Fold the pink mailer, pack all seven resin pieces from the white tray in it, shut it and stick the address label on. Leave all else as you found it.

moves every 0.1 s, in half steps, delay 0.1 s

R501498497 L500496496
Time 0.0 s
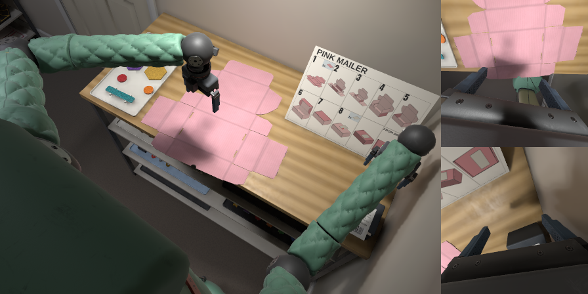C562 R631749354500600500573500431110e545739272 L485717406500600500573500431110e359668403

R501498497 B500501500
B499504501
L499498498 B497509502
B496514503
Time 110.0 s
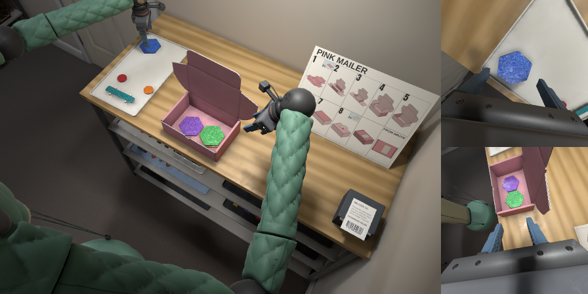C562 R523721386450582528555506583050e514695250 L418761526500600500499500400100e318694446

hold
L495508498
L495522498
L495538498
L496546497
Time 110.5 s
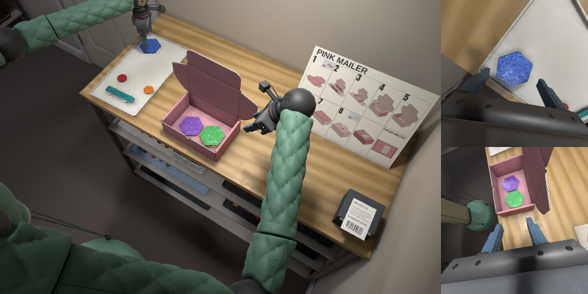C562 R523721386450582528555505583050e514695250 L418764526500600500499500400100e319695445

L496544497
L497532499
L497520499
L496510497
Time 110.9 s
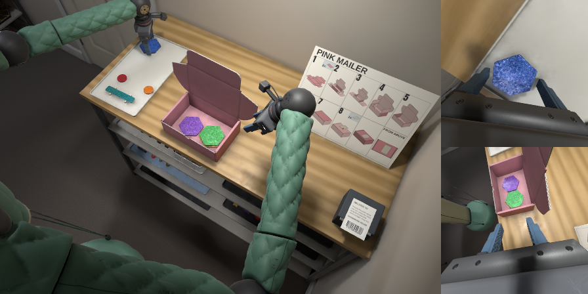C562 R523721386450582528555506583050e514695250 L418774526500600500499500400100e322697443

hold
hold
L497496499500500500480
hold
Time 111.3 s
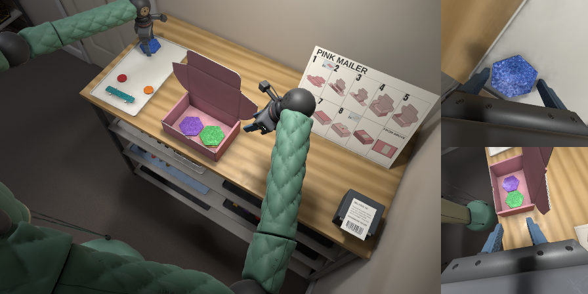C562 R523721386450582528555505583050e514695250 L418775526500600500499500400100e322698443

hold
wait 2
L497498499499500498492
hold
hold
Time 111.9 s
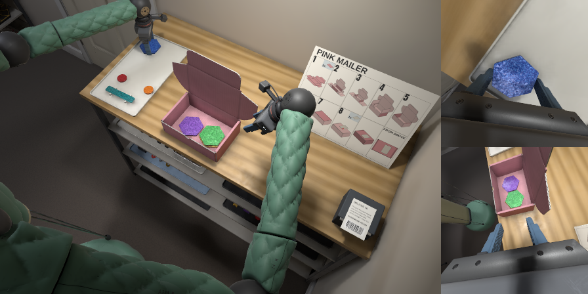C562 R523721386450582528555505583050e514695250 L418775526500600500499500400086e322698443

L497484499
L497470495e515484508
L499454476
L505446451500500500500
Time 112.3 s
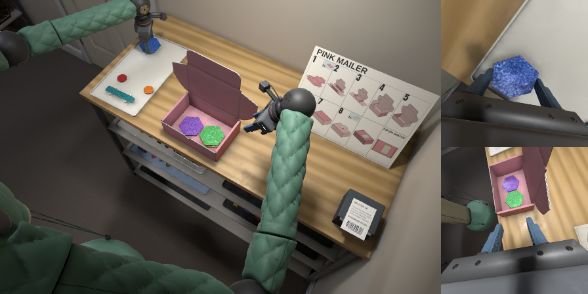C562 R523721386450582528555506583050e514696250 L418772525500600500499500400086e321697444

L510450421
L515460395
L517470380498502501500
L518472373
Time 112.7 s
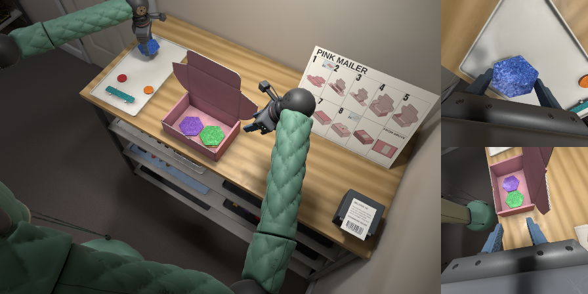C562 R523721386450582528555505583050e514695250 L420762510500600501499501400086e311701443

L520472372498502501500
L518472373
L519472370497502499500e502522481
L519472370
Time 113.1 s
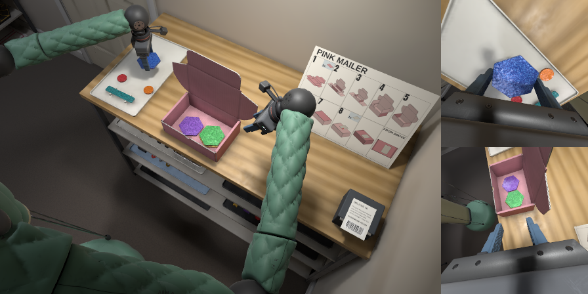C562 R523721386450582528555506583050e514696251 L425757484500600501498501400086e306708439

L518472373498502501500
L520472372
L527474378500502500500
L540478387
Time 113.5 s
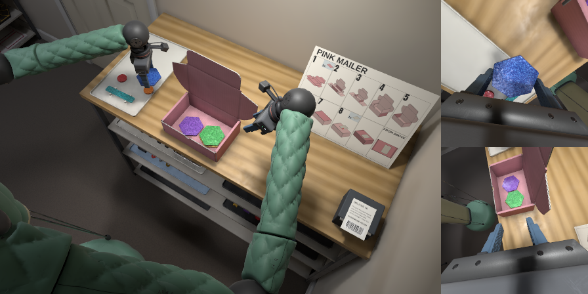C562 R523721386450582528555506583050e514695251 L429751457500600500497500400086e305713434

L563482400498502501500
L581488416498502501500
L598494423
L603498429499502498500
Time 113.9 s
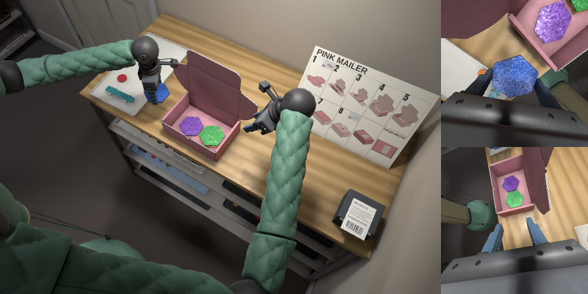C562 R523721386450582528555505583050e514695251 L442748435499600500495500400086e318717429

L599502434
L591506440502502499500
L571504454
L543502470
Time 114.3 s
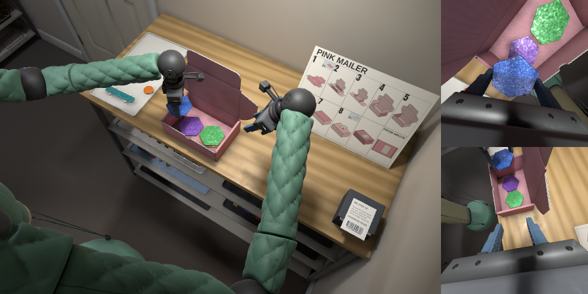C562 R524721386450582528555506583050e514695251 L464749421499600500494500400086e339717422

L518498487
hold
L496496500499500498500
hold
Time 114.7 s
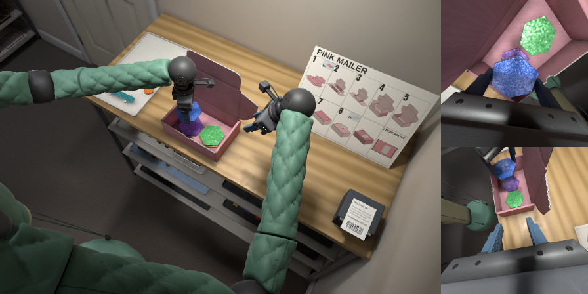C562 R523721386450582528555505583050e514695251 L470750417499600500494500400086e345716419

L497500499
L499510498
L497526499
L497548499
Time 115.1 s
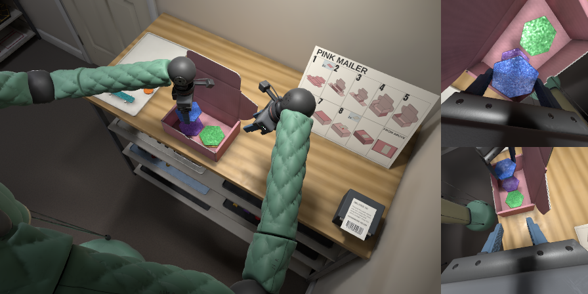C562 R523721386450582528555505583050e514695251 L470751417500600500494500400086e345717419

L497566499
L496574497
L496568500
L497548499
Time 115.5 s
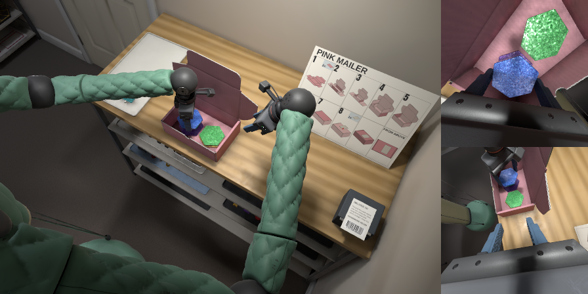C562 R523721386450582528555506583050e514695251 L470766417500600500494500400086e343721415

L497530499
L497516499
L497508499500502500514
L497500499500502500512
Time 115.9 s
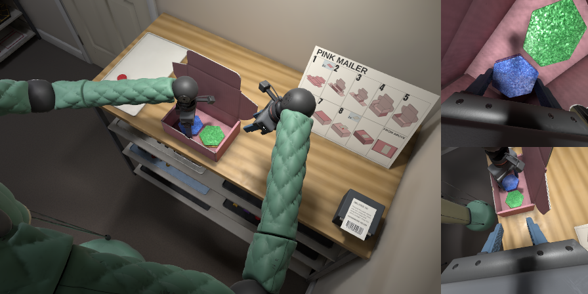C562 R523721386450582528555505583050e514695251 L470773417500600500494500400086e343722414

hold
hold
hold
hold
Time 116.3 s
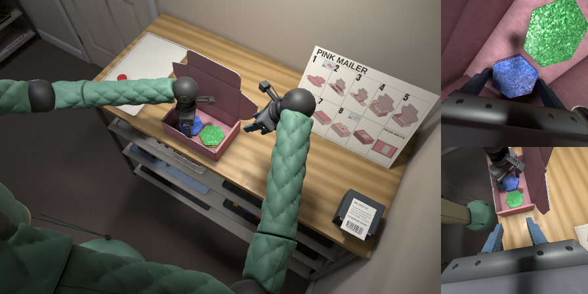C562 R523721386450582528555506583050e514695251 L470773417500600500493500400098e343722414

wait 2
L497484499
L497466499
L497438499e515480517
L493416504500498500497
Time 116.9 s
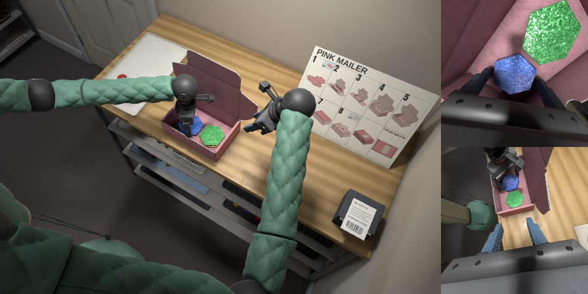C562 R523721386450582528555506583050e514695251 L470769417500600500493500400098e343722414

L478408513500494500507
L456418524500488500490
L429438541500480500495
L406458557500474500490
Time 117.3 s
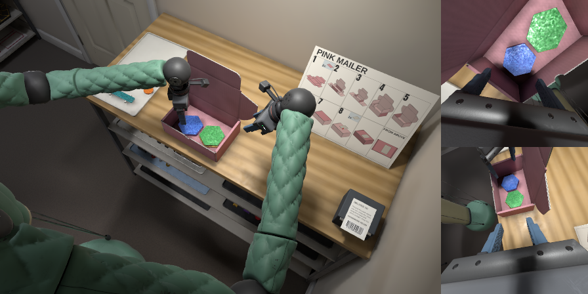C562 R523721386450582528555505583050e514696251 L464751421500600500499500400091e340718420

L391482564498470501500
L389492565498470501490e414498529
L391498569500470500500e410490531
L394504574500470500494e412494521
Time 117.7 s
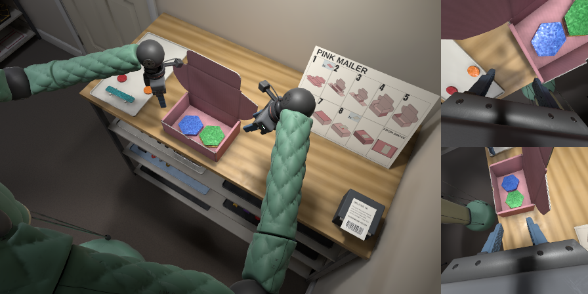C562 R523721386450582528555505583050e514696251 L442748435500600500521500402079e321720425

L397512577500468500500
L401512580501468502495
L403514583501470502500
L404516587500470500495
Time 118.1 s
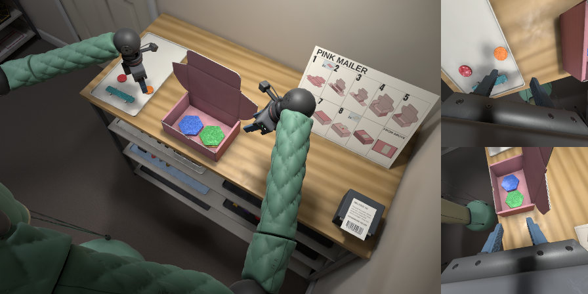C562 R523721386450582528555505583050e514696251 L421750452500600500543500410068e300720428

L407518588500470500500
L405518589500468500495
L417522576500470500500
L429528564500474500500
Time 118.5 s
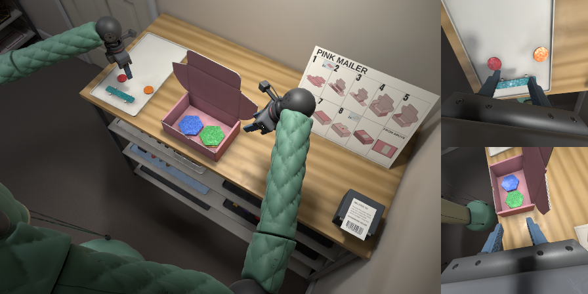C562 R523721386450582528555505583050e514696251 L401755471500600500563500422058e284719429

L453530541500480500500
L473526522500486500500
L490514507
L495504503503498501500
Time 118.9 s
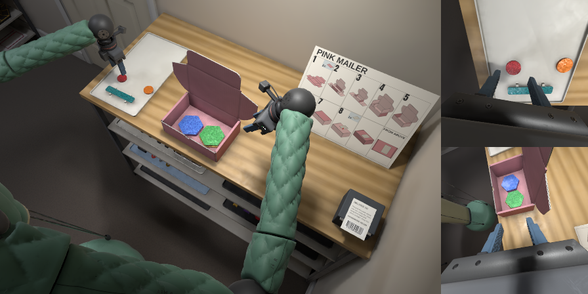C562 R523721386450582528555505583050e514696251 L393761479500600499572499431058e277719427

L497498499
L497498499500500500500
L497500499
L497508499
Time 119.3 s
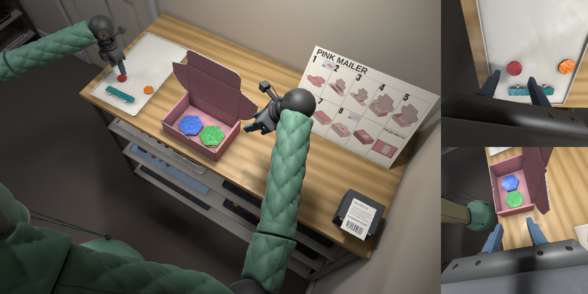C562 R523721386450582528555505583050e514696251 L393761479500600500573500431058e277719427

L497520499
L497536499
L499546498
L497546499
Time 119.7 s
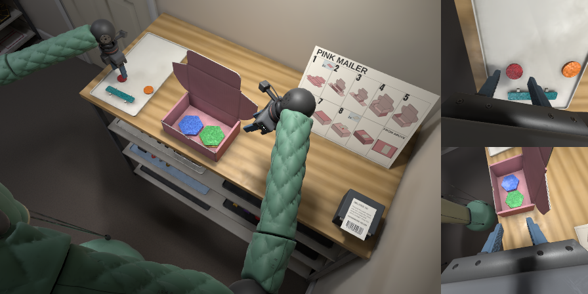C562 R523721386450582528555505583050e514696251 L393767479500600500573500431058e277720426

L497534499
L496522500
L497512499
hold
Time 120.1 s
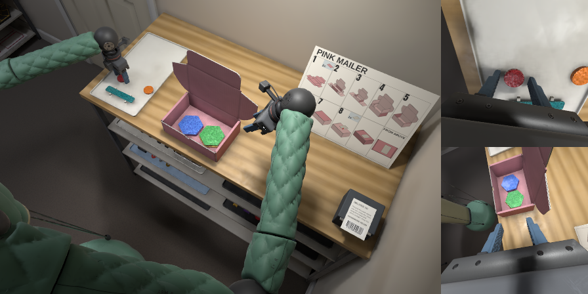C562 R523721386450582528555505583050e514696251 L393774479500600500573500431058e278722424

hold
L497496499500500500477
hold
hold
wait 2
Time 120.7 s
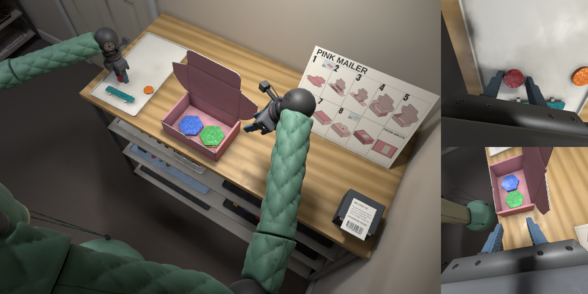C562 R523721386450582528555506583050e514696251 L393775479500600500573500431041e278722424

hold
L497498499500500500492
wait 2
L497486499499500498504
L501472497
L512454488
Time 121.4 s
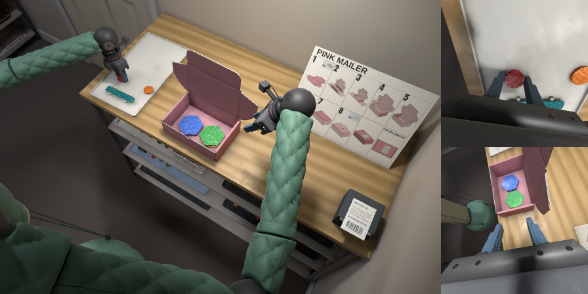C562 R523721386450582528555506583050e514696251 L393773479500600499573500431040e278722424

L526444472e529492515
L549444449e545498509
L566450434
L581454420500500500500
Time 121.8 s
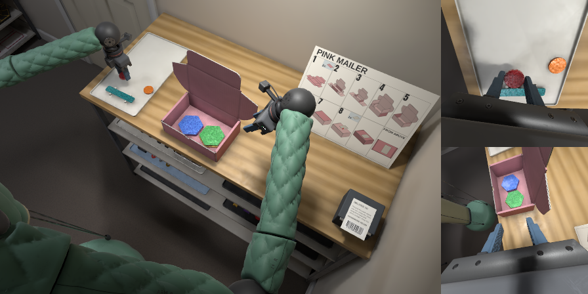C562 R523721386450582528555505583050e514696251 L401763471500600500573499431040e281721426

L582458418
L580458418
L581458420
L587460418e586486511
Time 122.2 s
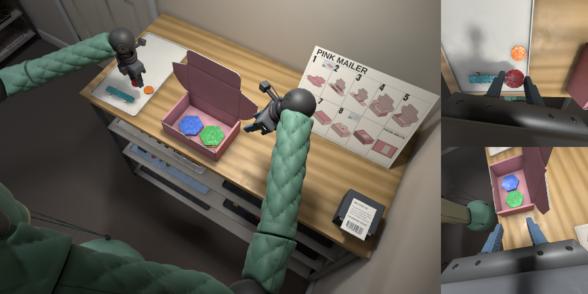C562 R524721386450582528555506583050e514696251 L419754454500600500573500431040e296724424

L587466419e579460535
L591474427e587458531
L595484429e600480504
L600490431
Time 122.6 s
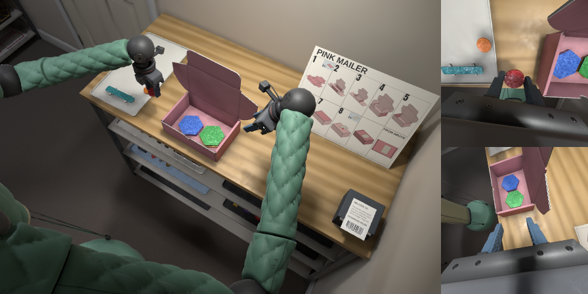C562 R523721386450582528555506583050e514695251 L438748437500600500573500431040e312719427

L604494436
L604498440
L608500443
L610502444
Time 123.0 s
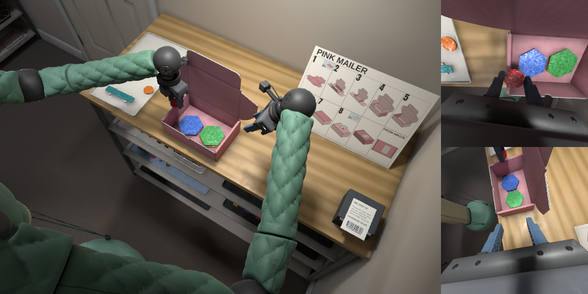C562 R524721386450582528555506583050e514696251 L464748423499600499573500431040e340718420

L608502447
L602502450e610468462
L593502454
L569500464501502497500
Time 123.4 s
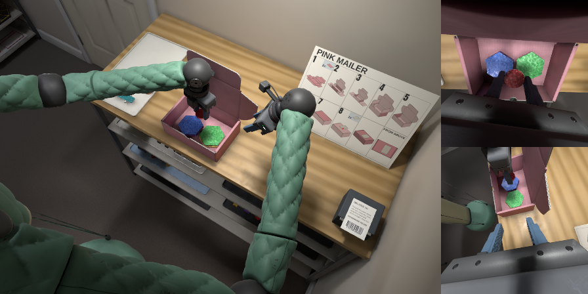C562 R523721386450582528555506583050e514696251 L484749413499600499573500431040e356715414

L544498476
L520498490
hold
hold
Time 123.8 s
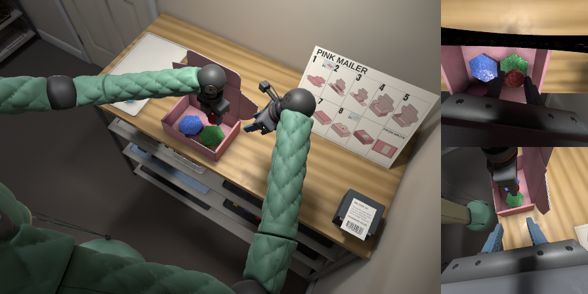C562 R523721386450582528555505583050e514696251 L493750409500600500572500431040e367712409

L496496500
hold
hold
L497508499
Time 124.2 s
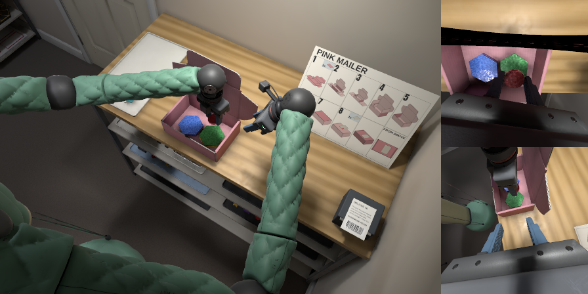C562 R523721386450582528555505583050e514696251 L493750409500600500572500431040e367712409

L497524499
L497546499
L497562499
L496566500
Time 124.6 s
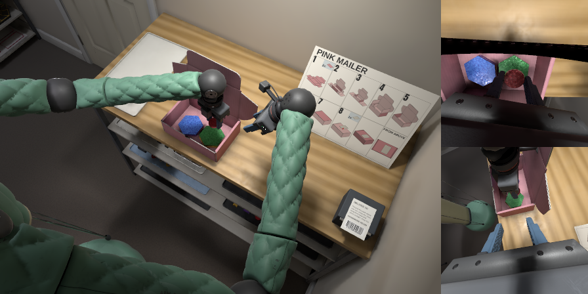C562 R523721386450582528555505583050e514696251 L493759409500600500572500431040e366714407

L496562500
L497544499
L497530499
L497512499
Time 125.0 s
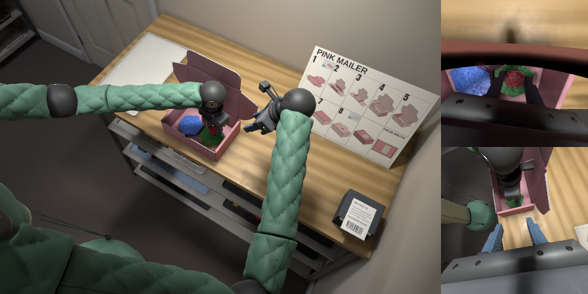C562 R523721386450582528555505583050e514696251 L493769409500600500572500431040e366716404

L496504500500500500514
hold
hold
hold
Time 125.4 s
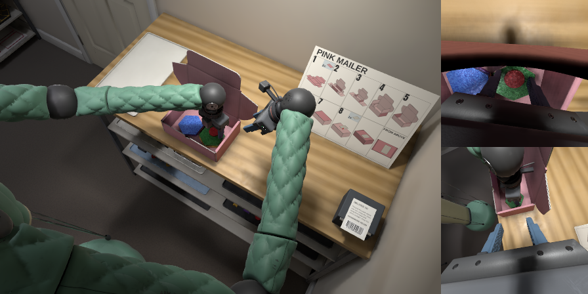C562 R523721386450582528555506583050e514696251 L493771409500600500572500431054e365717404

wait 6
L497480499e517484503
L496462500e518480509
L494434501
L486416503500504500500
